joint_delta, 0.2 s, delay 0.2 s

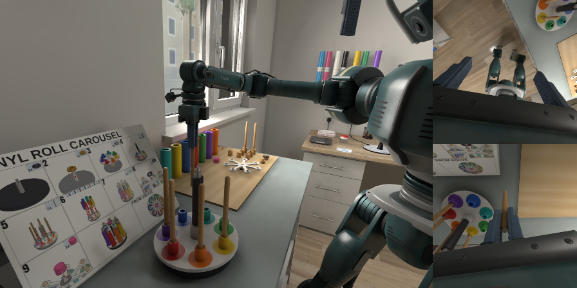R joints 93 46 -85 75 -90 98 -117, 549 -308 226, 0 -1 -100, -56 -83 1, 11. L joints 152 21 -121 80 -35 100 -132, 401 114 502, 0 0 -100, 0 -100 0, 110. Torso joints 427. Base. Camera 699 343 426, -31 -91 -29, -95 32 4

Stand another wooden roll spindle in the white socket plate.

R502341499368494491419489 L500500500499501501500500 B500500500
